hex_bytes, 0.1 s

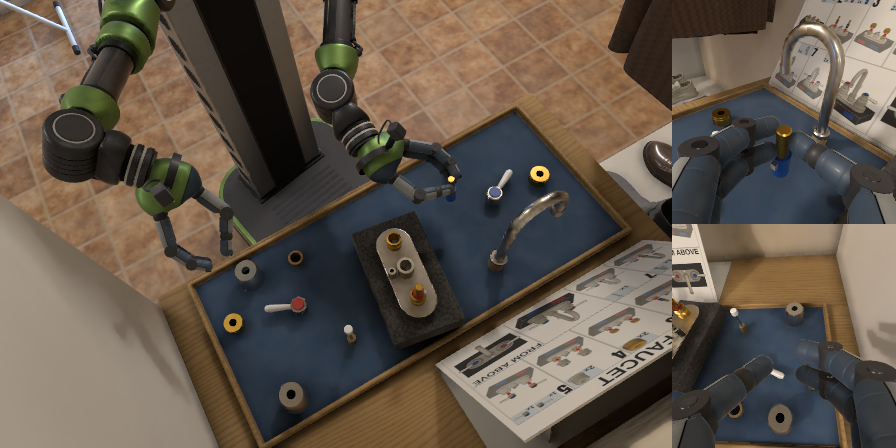R -259 704 296, 43 64 -63, -83 0 -56, 17, tips 0 -18 145, 12 17 146, -12 17 146. L 92 789 440, 90 29 -31, -33 -1 -95, 7, tips 0 12 145, 12 -12 146, -12 -12 146. Base. Camera 914, -10 90 43, 99 12 0

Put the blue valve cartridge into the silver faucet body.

800800800800800800DDF8008008008008008008008008008568AE80B6417A780FFFF800800800800800800800800800800800800
